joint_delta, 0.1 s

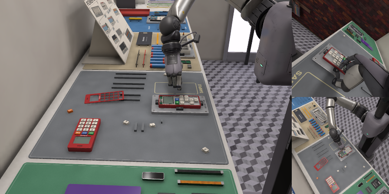R joints 128 46 42 123 133 40 143, 351 -49 43, -20 -10 -97, 9 99 -12, 7, tips 15 26 91, 15 54 92, 5 37 62, -8 34 55. Torso joints 726. Base. Camera 417 764 473, 5 -86 -50, -100 -6 -1

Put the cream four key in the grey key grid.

R603669384520415513496499t500500500i500500500m500500500r500500499 B500500500
